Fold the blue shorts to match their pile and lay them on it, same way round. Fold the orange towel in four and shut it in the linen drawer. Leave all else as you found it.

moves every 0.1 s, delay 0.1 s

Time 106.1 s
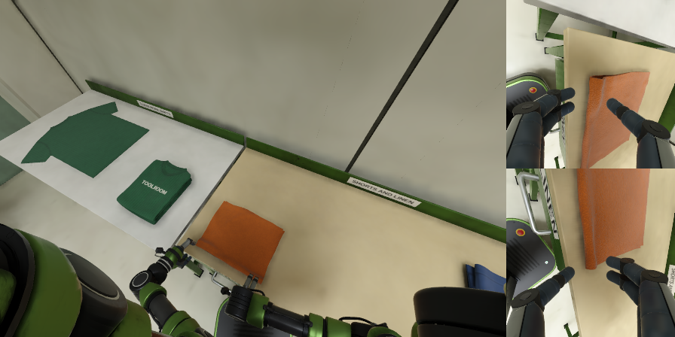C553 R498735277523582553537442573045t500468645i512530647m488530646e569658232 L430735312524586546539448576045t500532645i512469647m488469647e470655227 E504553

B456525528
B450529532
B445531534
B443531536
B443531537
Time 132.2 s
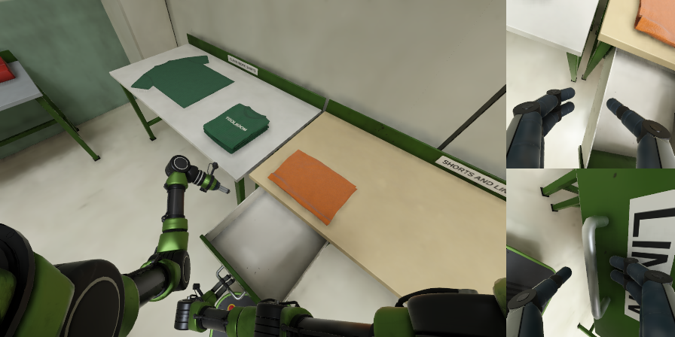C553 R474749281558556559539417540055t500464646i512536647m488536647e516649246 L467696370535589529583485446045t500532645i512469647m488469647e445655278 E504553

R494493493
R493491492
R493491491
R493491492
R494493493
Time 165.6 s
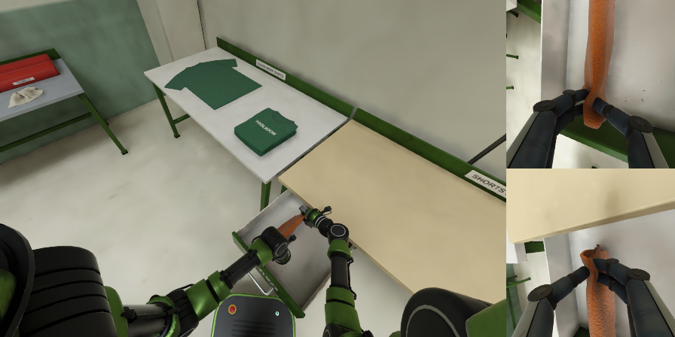C553 R565729350489587548558545432004t500490642i512510645m488513645e555660234 L525729315490589544560541431004t500510643i512489647m488489646e452660252 E504553

R512514486501501499500 L512513486
R511514487501501499500 L510513487498499500500
R509513488 L509513488
R507511491501500499500 L507511490
R505508493 L505508493
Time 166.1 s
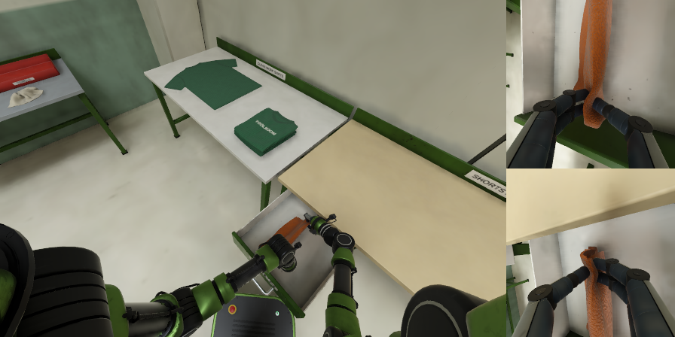C553 R570735344490586550558545433004t500490642i512510645m488513645e554659232 L531735309489590542560540431004t500510643i512489647m488489646e455659253 E504553

R503504496 L502504495
hold
hold
hold
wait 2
R501502497 L501501497499500500500
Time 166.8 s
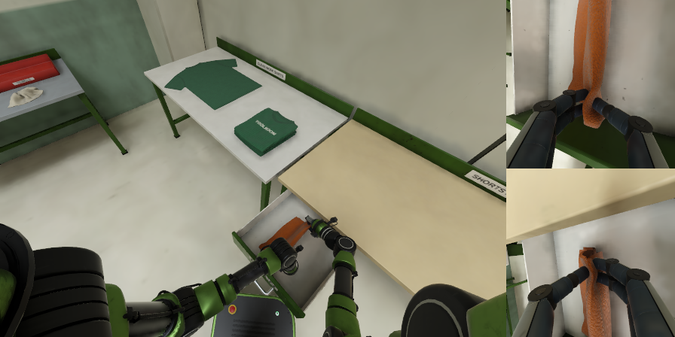C553 R571737343491586550558545433004t500490642i512510645m488513645e554659233 L531737308489590542560539431004t500510643i512489647m488489646e455659253 E504553

R503504495500501499500 L503504495
R506507492 L506507492498500500500
R508509490501501498500 L508510489
R510512487 L510512487498499500500
R511514486501501498500 L511514486498499500500
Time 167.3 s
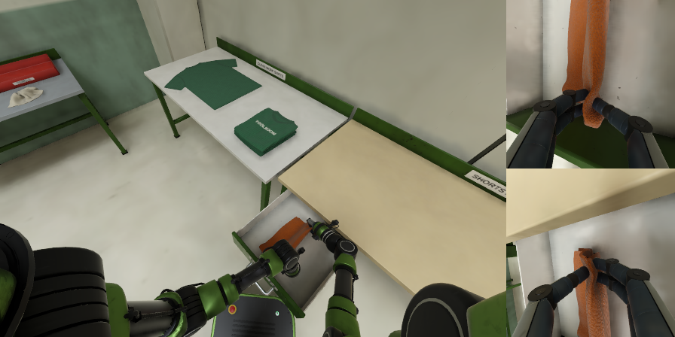C553 R574741339493586550559545432004t500490642i512510645m488513645e554659232 L535741304489591539561538430004t500510643i512489647m488489646e457659254 E504553

R512515486501501498500 L512515486497499500500
R512516486500501498500 L511516485497499500500
R512516486 L511516485496499500500
R511517486499500498500 L511516486496499499500
R511517486499500498500 L511517486496499499500
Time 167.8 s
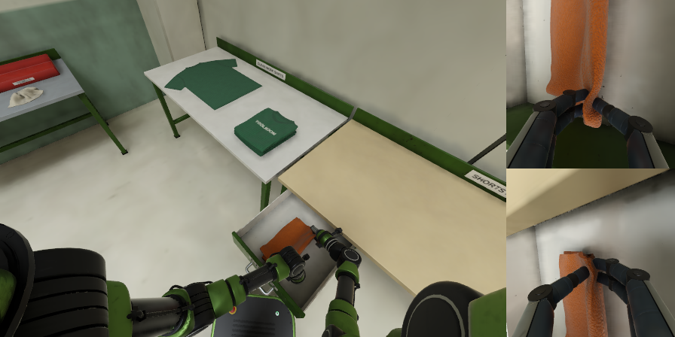C553 R579748334495586550559543432004t500490642i512510645m488513645e553659233 L540748298488593535562534429004t500510644i512490647m488489646e463658256 E504553

R510517487499500498500 L510517487497499499500
R510516488499500498500 L509516487497499500500
R509515490499500498500 L508515489497500500500
R507512492 L506512491497500500500
R505509494499500499500 L504509493
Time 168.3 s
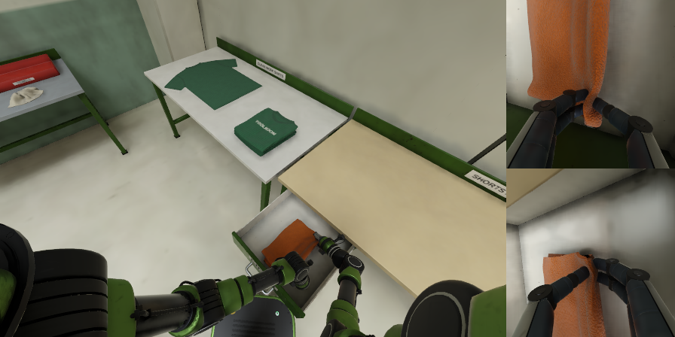C553 R583755329497587549560541431004t500491642i512510645m488513645e554660236 L544755294488594531562532428004t500510644i512490646m488489646e469657258 E504553

R502505496 L502505495
hold
hold
hold
R500500499499500499500 L499501499499499499500
R501502499498500498500 L500503499
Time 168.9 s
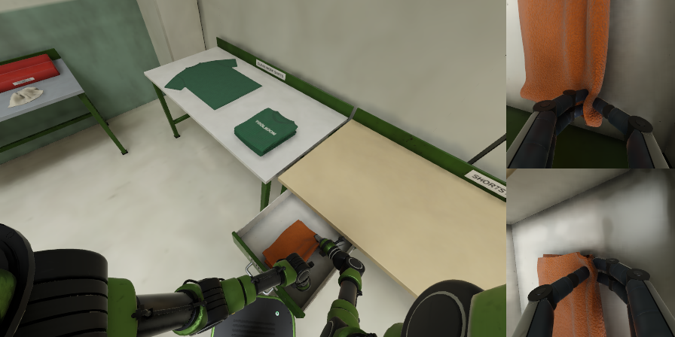C553 R584756328498588548560539431004t500491642i512510645m488513645e555660236 L545756293488595530562531428004t500510644i512490646m488489646e471656259 E504553

R501504498497500497500 L501505498498500498500
R502505497496500496500 L501505497497500498500
R503505496495500495500 L502505495497500497500
R504504495494500495500 L504504493497500497500
R504502494495500495500 L505503492497500497500
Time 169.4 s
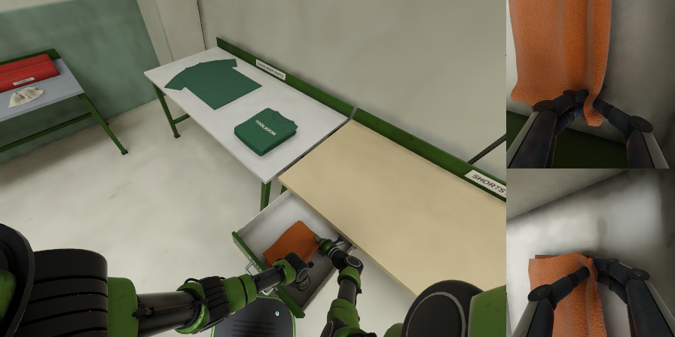C553 R585759327502591542562532428004t500491642i512511645m488513645e555660236 L546758292491596527563526427004t500511644i512490646m488490645e472656260 E504553

R504501495496500496500 L505501492497500497500
R503500496497500497500 L504501493
R502500496498500498500 L502501494498500499500
L501500496
hold
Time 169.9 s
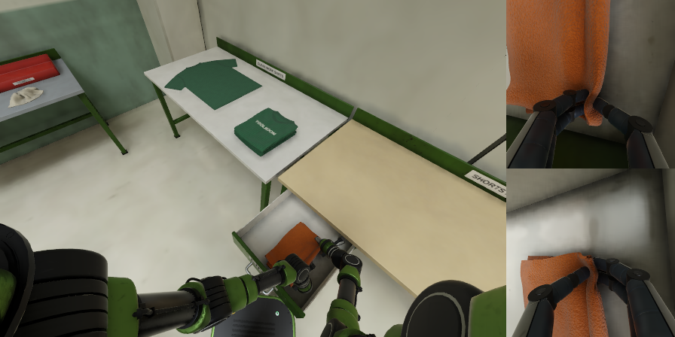C553 R587759325506592538563526427004t500491642i512511645m488513645e554660236 L548759289493597524564523426004t500511644i512490646m488490645e473656260 E504553

hold
L499500499
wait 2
Rt500515492i500486493m500486494 Lt500481490i500516492m500515493
R499498500t500501499i500498498m500498498 L499499499t500496497i500502497m500502498
R499497500t500484503i500513501m500512501 Lt500514501i500486500m500486501
Rt500478504i500518501m500516501 L499498499t500520502i500481501m500481502
R500497499t500478503i500519501m500516501 Lt500521502i500479501m500480502
Rt500487501i500511500 L500497500t500512501i500488501m500485501
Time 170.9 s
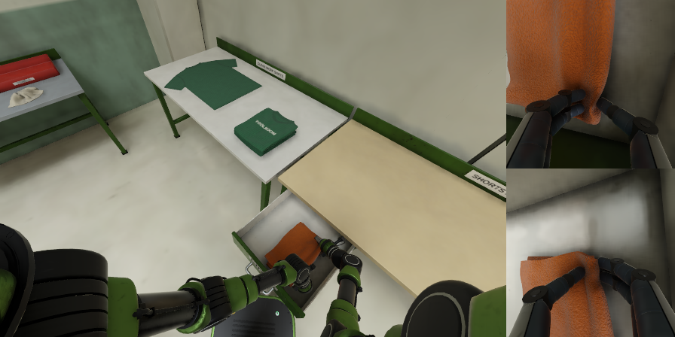C553 R587758325506592538563526427031t500476645i512524646m488525646e554660235 L548759289493597523564522426030t500525645i512477646m488477646e473656260 E504553

R499497499t500496500i500504500m500504500 Lt500504500i500495500m500495500
Rt500501500m500500501 L499497499t500499500i500501500m500500499
Ri500499500m500499500 Li500501500
R499496499 L499496499t500495499i500504499m500504499
R500490499 L500491499t500492498i500507499m500506499
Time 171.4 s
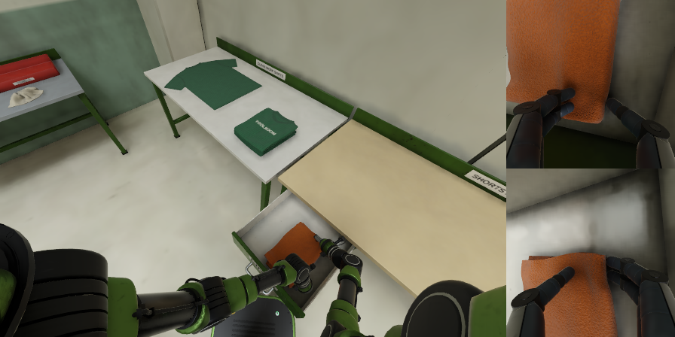C553 R587758325506592538563526427044t500469645i512530647m488531647e554660235 L548758289493597523564522426044t500531646i512470647m488470646e472656259 E504553

R500482499 L500483499t500501500i500499500m500500501
R499471500 L497471500t500503501
R497464500 L494461503i500496501
R494460503 L486455508500500499500m500499500
R491460505500500499500 L480453514500500498500
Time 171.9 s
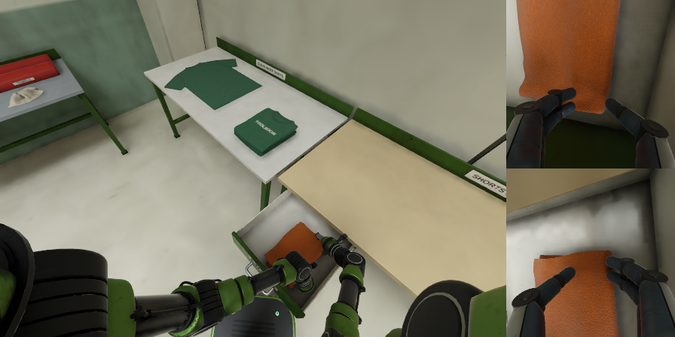C553 R587748325506592538563526427044t500469645i512530647m488530647e550659229 L547747290493597523564522426043t500530646i512470647m488471647e464658256 E504553

R488465507499500498500 L472455521500500496500
R487471506499500498500 L468459527500500495500
R486477507499500498500 L464464531500500494500
R485481507500500498500 L462469533500500494500
R484484507500501497500 L460473534500498494500
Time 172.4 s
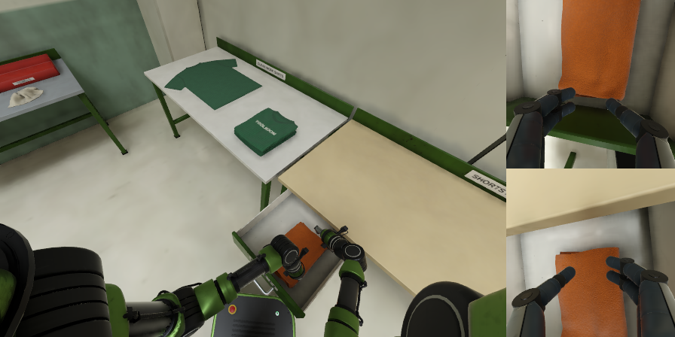C553 R582734328509593537564523426044t500469645i512530647m488530647e549658223 L535729300500597523565517426043t500531646i512470647m488471647e452660252 E504553

R484485506500501497500 L459477535501495493500
R484487506499500496500 L458480536501492493500
R483489505499500496500 L458482537500490492500
R483491505500500496500 L458484538500489492500
R483492505500501496500 L458486538500489492500
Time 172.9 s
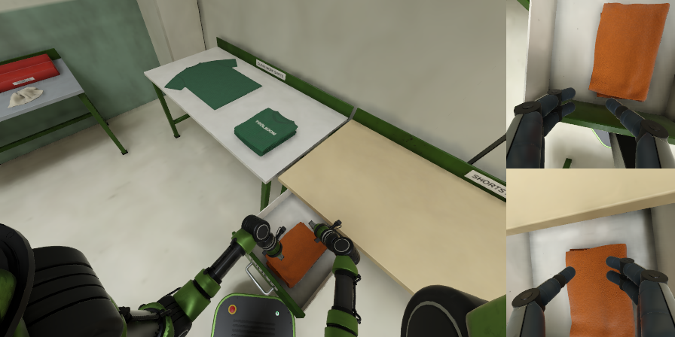C553 R575729331514592535564519426044t500469645i512530647m488530647e551657220 L517720316510597523573509432043t500531646i512470647m488471647e446660247 E504553

R484493504500501497500 L460489536500490493500
R485494504500500497500 L463491532500492494500
R488496503500500498500 L471493526500494496500
R490497502500500498500 L478496519501495497500
L487497511
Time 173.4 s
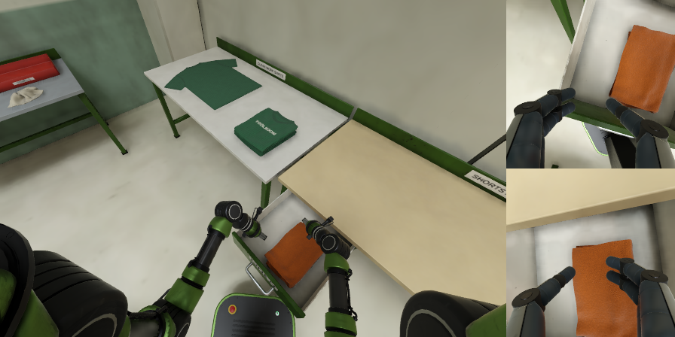C553 R569726333519592535565515425044t500469645i512530647m488530647e554657218 L502715331516596524582500442043t500531646i512470647m488471647e447660247 E504553

hold
L498499501
hold
hold
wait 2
R500500499 L501499499
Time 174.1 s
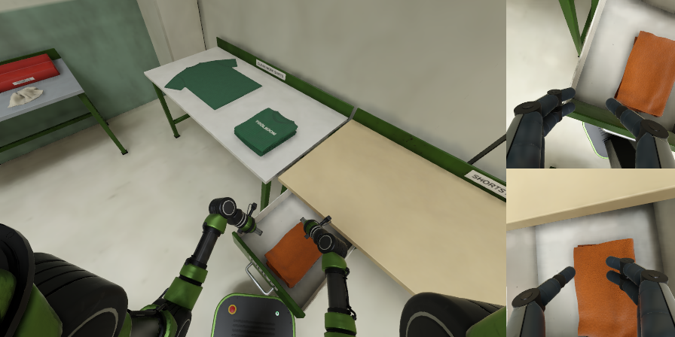C553 R568726334519592535565515425044t500469645i512530647m488530647e554657218 L499715333517595525583500444043t500531646i512470647m488471647e447660247 E504553

hold
hold
hold
R495499498499498498500 L493499504500499500500
R490498497498495496500 L485497511500497500500
R482497494497492493500 L474496520501495499500
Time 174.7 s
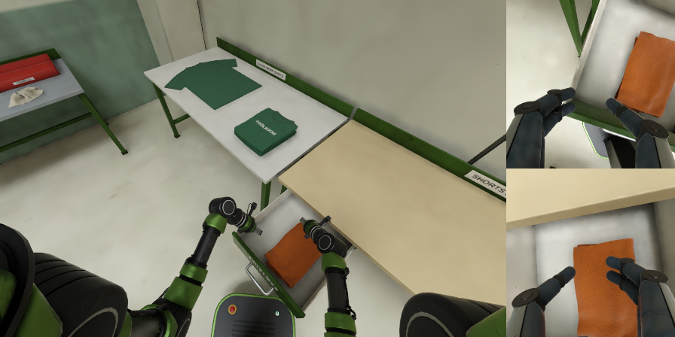C553 R567726333520592535567513427044t500469645i512530647m488530647e554657218 L498715335516595525583500445043t500531646i512470647m488471647e448660248 E504553

R475496493496489491500 L466494526502493499500
R469495490495487489500 L458493531503492499500
R466495488494485488500 L454493533503491499500
R464495485494484487500 L452493534503490499500
R463496483494484487500 L452492533503489499500
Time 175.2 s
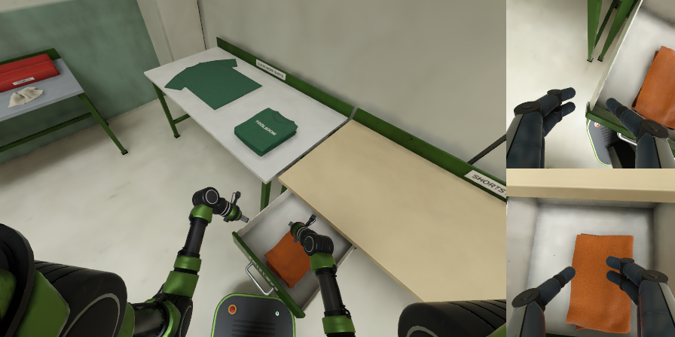C553 R554724329529590533580496441044t500469645i512530647m488530647e560657216 L480712348515594530589500455043t500531646i512470647m488471647e448660253 E504553

R462497481494484487500 L453492531503490499500
R462497479494484487500 L455492529503490499500
R462497477494483487500 L456493526503490499500
R461498474495483487500 L457493524504490499500
R459499471495482488500 L458494521504490500500
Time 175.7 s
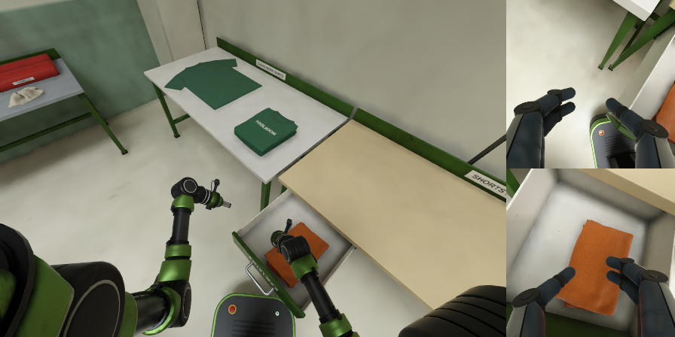C553 R538723320539586533589474464044t500469645i512530647m488530647e568657218 L460709361512592536595499469043t500531646i512470647m488471647e447659260 E504553

R458499467495482488500 L459493519504490500500
R458499465494483488500 L460493517503491500500
R459499464494483488500 L459493515503492500500
R461500465494483488500 L459494514503493500500
R463500465495483488500 L458494512503493500500
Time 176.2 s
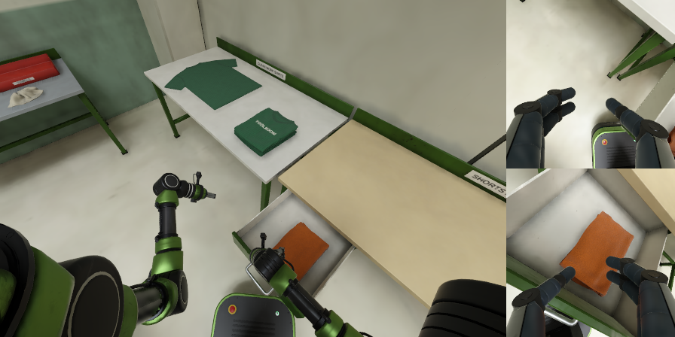C553 R520723306545581538589455490044t500469645i512530647m488530647e574657226 L442707369508590542598500482043t500531646i512470647m488471647e443658266 E504553

R464501465495483487500 L457494511503492500500
R465503465494484486500 L456493510503491500500
R466508464494484486500 L457493509504491500500
R467513463494485485500 L460493508504491500500
R470518464494486485500 L465494505504492500500
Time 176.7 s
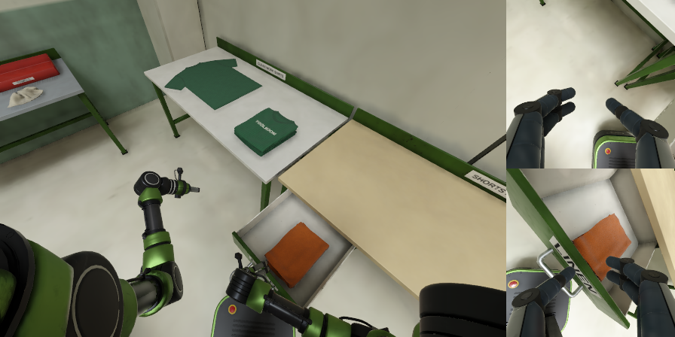C553 R505725291552573544576437515044t500469645i512530647m488530647e568659236 L424704374503588547600500494043t500531646i512470647m488471647e439657269 E504553

R474521467495486485500 L470494504503493500500
R482527474495486484500 L472494503502494500500
R489533480496487484500 L473494503502496500500
R495541486497489484500 L475494503502497501500
R498546490498492486500 L478494502502497501500
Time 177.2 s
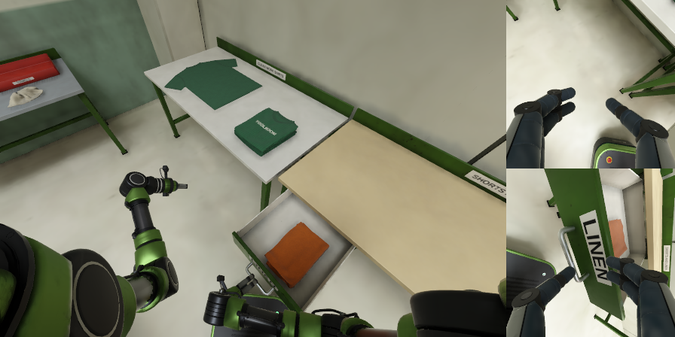C553 R497738280559562552554422533044t500469645i512530647m488530647e553660241 L411702376499586550600499502043t500531646i512470647m488471647e435656272 E504553

R500542493499494489500 L486495501
R501533496499496492500 L492496500501498500500
R501519497499497496500
R501508499
R501502499
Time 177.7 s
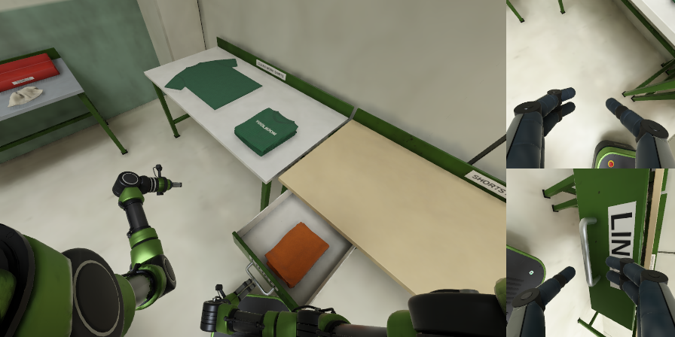C553 R497750279563555555541417537044t500469645i512530647m488530647e541658243 L407701377498586552600499505043t500531646i512470647m488471647e434656273 E504553

hold
hold
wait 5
R502501501
R504503502
R506506504
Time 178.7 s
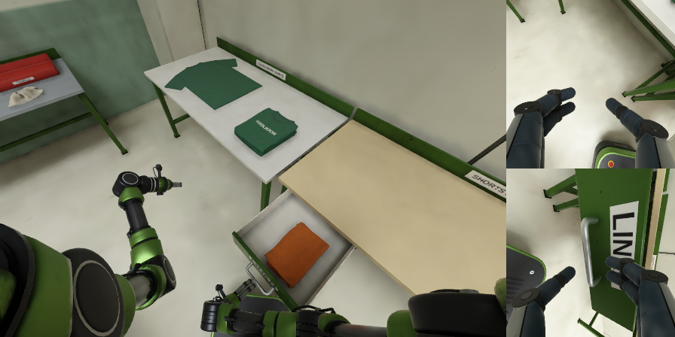C553 R497751279562556555542417537044t500469645i512530647m488530647e541658243 L407701377498586552600500505043t500531646i512470647m488471647e434656273 E504553

R508509506
R510510508
R511511509
R512512509
R511512508
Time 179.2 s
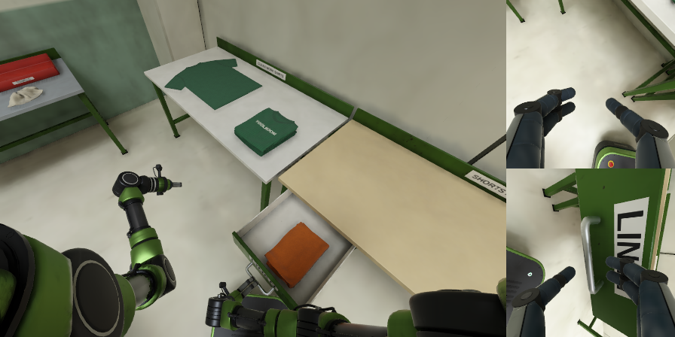C553 R501755282562556555542417537044t500469645i512530647m488530647e542658244 L407701377498586552600500505043t500531646i512470647m488471647e434656273 E504553

R511512508
R510510507
R508508506
R506506504
hold
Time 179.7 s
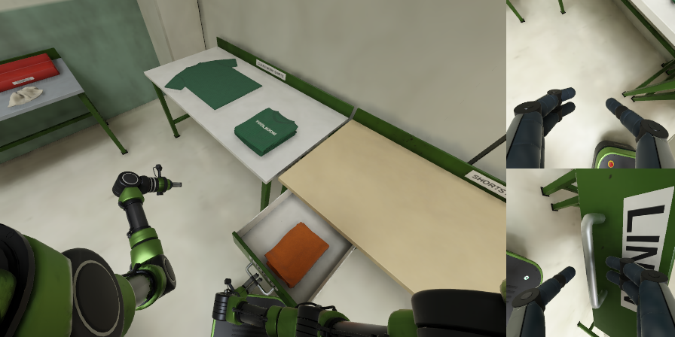C553 R505760286562556555542417537044t500469645i512530647m488530647e541658244 L406701377498586552600500505043t500531646i512470647m488471647e434656272 E504553

hold
R501500500
hold
hold
R501500499
hold
R502500499
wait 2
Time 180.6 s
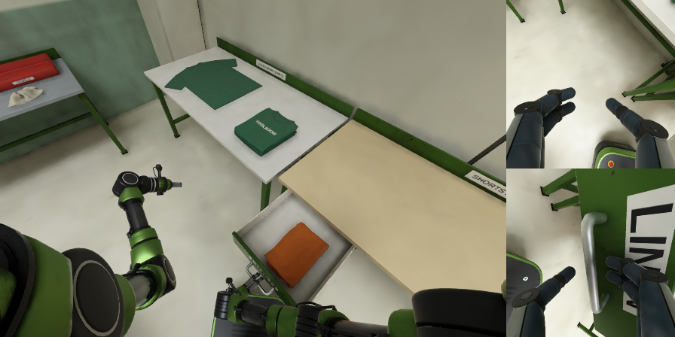C553 R506761286562556555542417537044t500469645i512530647m488530647e541658245 L407701377498586552600500505043t500531646i512470647m488471647e434656272 E504553

hold
Rt500504500i500496500m500496500
Rt500505500i500495500m500495500
Rt500505500i500495500
Rt500505500i500495500m500495500
Rt500505500i500495500m500495500
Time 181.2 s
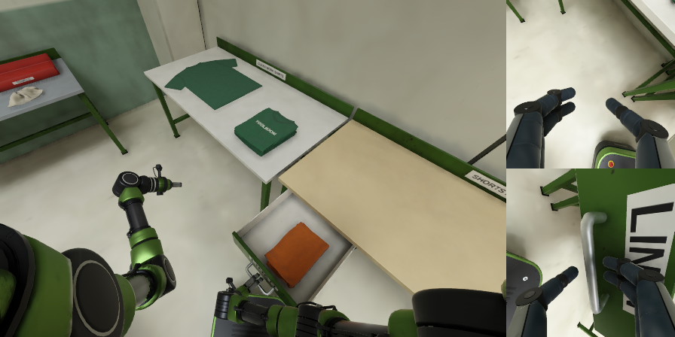C553 R506761286562556555542417537033t500475645i512525646m488525646e541658245 L407701377498586552600500505043t500531646i512470647m488471647e434656272 E504553

Rt500505500i500495500m500495500
Rt500505500i500495500m500495500
Rt500505500i500495500m500495500
Rt500505500i500495500m500495500
Rt500505500i500495500m500495500
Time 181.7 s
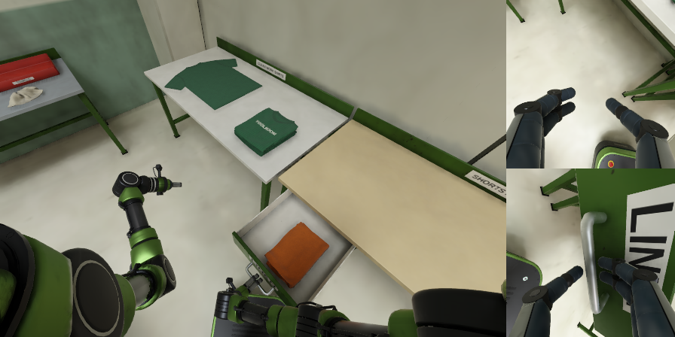C553 R506761286562556555542417537019t500482645i512518646m488518646e541658245 L406701377498586552600500505043t500531646i512470647m488471647e434656272 E504553

Rt500505500i500495500m500495500
Rt500505500i500495500m500495500
Rt500505500i500495500m500495500
Rt500505500i500495500m500495500
Rt500505500i500495500m500495500
